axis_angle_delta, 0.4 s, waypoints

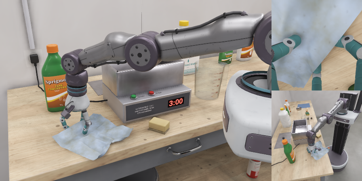R 590 -45 15, 8 -1 -100, 93 -36 8, 48, tips 0 -32 123, 26 15 123, -26 15 123. Camera 165 571 461, 31 -86 -40, -94 -34 -1

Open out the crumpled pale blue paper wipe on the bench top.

position: 0.0 0.0 0.6; rotation: -0.50 0.87 0.00 0.1; gripper: 1.5; thumb: 0.0 1.7 -0.1; index: -1.4 -0.8 -0.1; middle: 1.4 -0.8 -0.1
